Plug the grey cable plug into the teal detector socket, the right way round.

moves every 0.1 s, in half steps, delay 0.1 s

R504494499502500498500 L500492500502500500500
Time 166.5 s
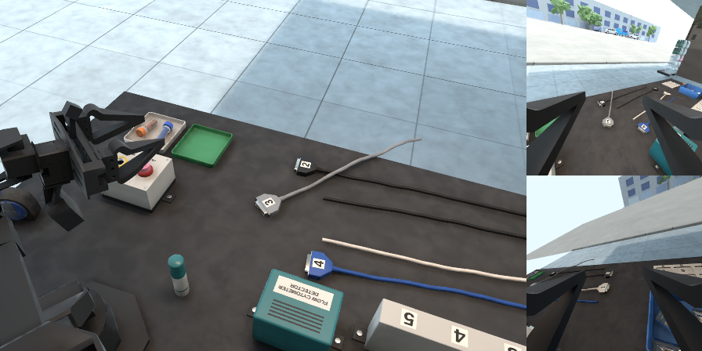C546 R682611293493510599595529504066 L459584360577508563563488424066

L507500505503504505500
L519512510503510514500
L535534521506522525500
L552554529507534537500
L566570538514546550500
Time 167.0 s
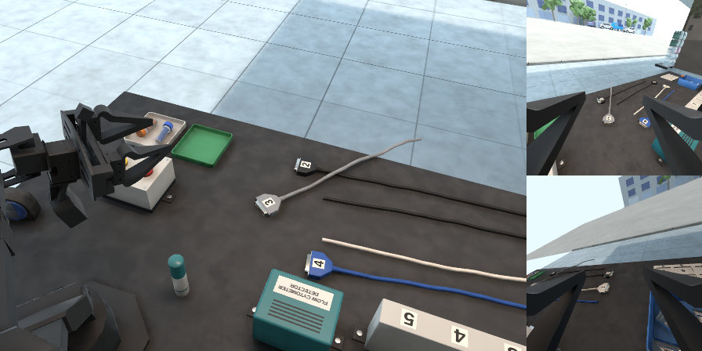C546 R682611293493510599595530504066 L463589362581516556557496418066

L581580547519558563500
L587586550526568568500
L587586548530576569500
L580582543534580566500
L573574541537584561500
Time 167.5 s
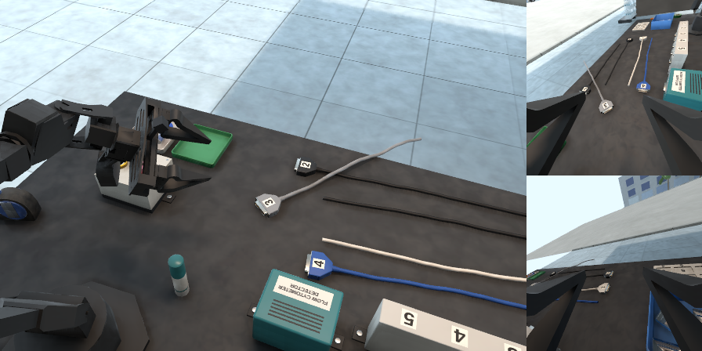C546 R682611293493510599595530504066 L480608370585549521509526404066

L568568538539586555500
L562564537540590550500
L558560538541592546500
L554556537540594542500
L552550537540594538500
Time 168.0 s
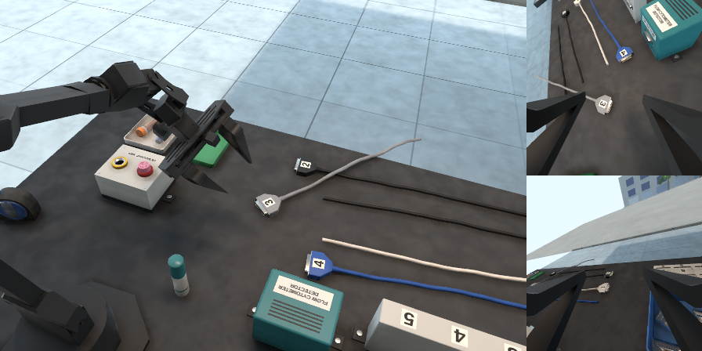C546 R682611293493510599595530504066 L492624376565575489442540429066

L549546534539596536500
L545542535538598532500
L544536531538602530500
L542532529537602526500
L539528528536602524500
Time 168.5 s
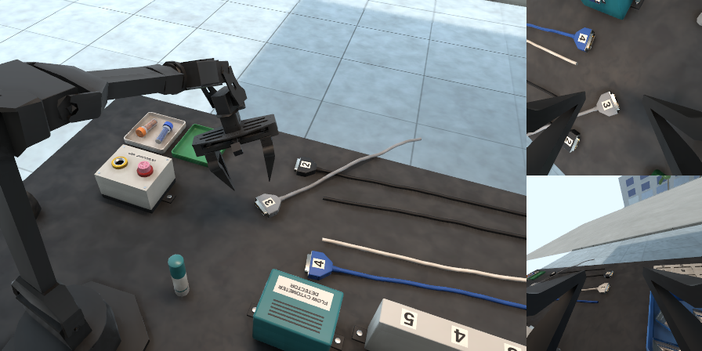C546 R682611293493510599595530504066 L499634381536590476407533486066

L537526526536602523500
L536524524534602521500
L534520525531598520500
L531518526529590518500
L524512525524576515500
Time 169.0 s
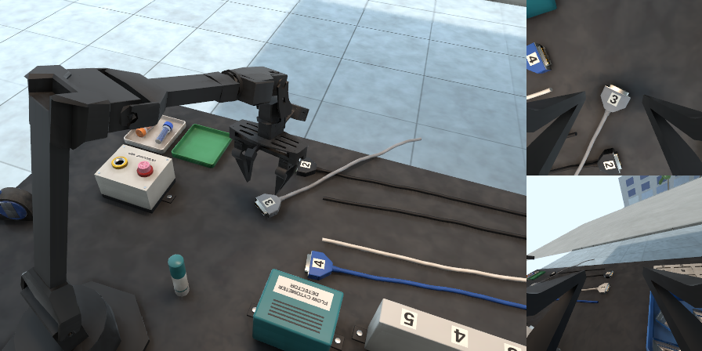C546 R682611293493510599595530504066 L505642384502599483422512561066

L520506524521564512500
L517498521516550507500
L516494515513536503500
L515490513510522500500
L512488509508512498500
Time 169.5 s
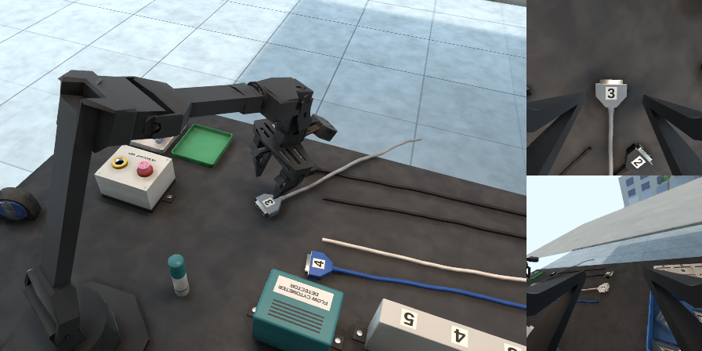C546 R682611293493510599595530504066 L507646387491599492446502584066

hold
L512484508
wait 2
L509488504504496491500
L507494503505488485500
L502518500504480481500
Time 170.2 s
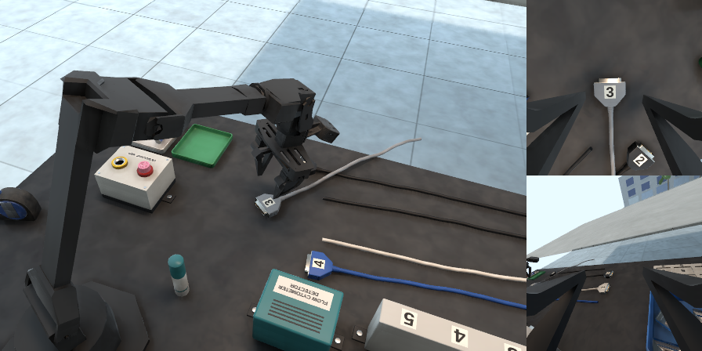C546 R682611293493510599595530504066 L508646387492599494447501585066

L498542498503476479500
L498550500504480483500
L500542502
L501530504
L501522504501498496500
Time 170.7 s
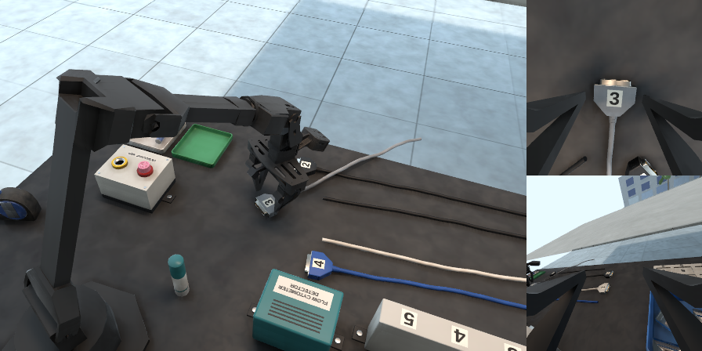C546 R682611293493510599595529504066 L508656386502600494438506578066

L499514504
L499504504
hold
hold
L501494504
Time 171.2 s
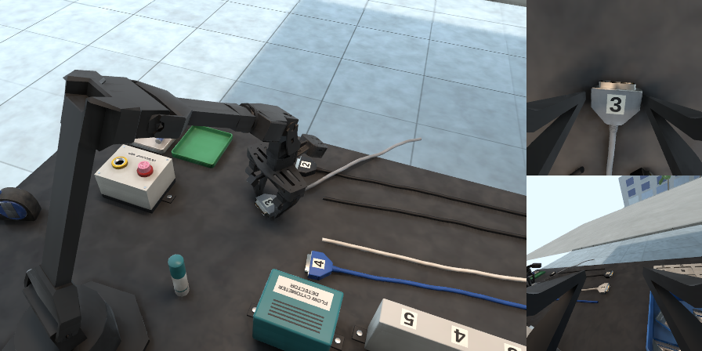C546 R682611293493510599595529504066 L508659386503600494438507578066

L508490508504502499500
L513486511504502501460
L515484513506502501460
L519482510506502499460
L516484509505502497460
L514480507505500495490
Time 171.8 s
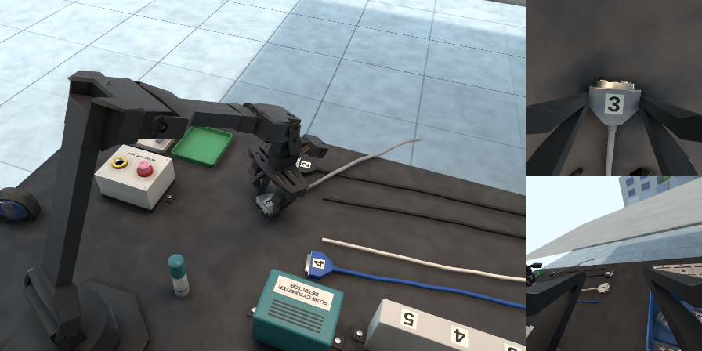C546 R682611293493510599595529504066 L508659387501600494438505579052

L516464507505498495490
L519442502506496492490
L523426484507488494500
L532416462507480494500
L548424434507468494500
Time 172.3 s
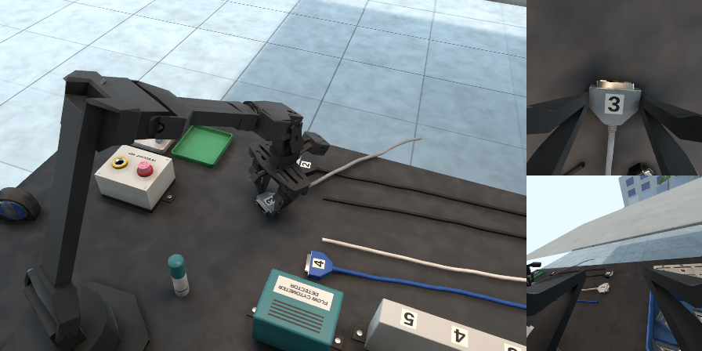C546 R682611293493510599595529504066 L509654384500600494433504574052

L561442410506460492500
L566460393507454494500
L567470388505450495500
L566474386505448495500
L563474389505448493500
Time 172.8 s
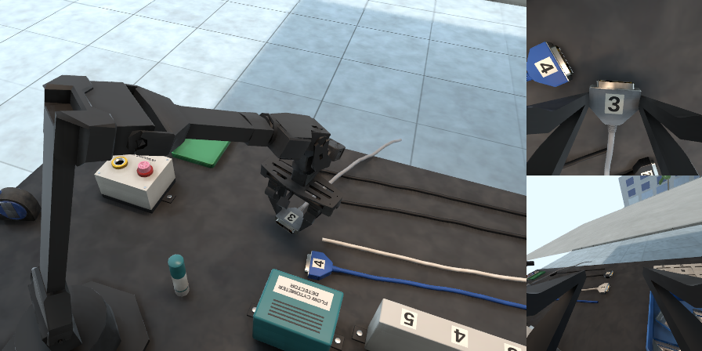C546 R682611293493510599595529504066 L521650364502600497412503547052

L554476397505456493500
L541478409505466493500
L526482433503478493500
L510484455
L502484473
